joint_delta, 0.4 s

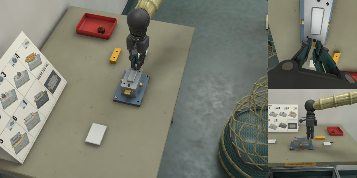R joints 119 17 60 82 121 76 -4, 828 12 98, 0 -1 -100, 84 -54 0, 14. Torso joints 504. Camera 931 1039 1132, -6 -65 -76, -100 8 0

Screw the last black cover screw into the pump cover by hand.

R453513565473445542030500
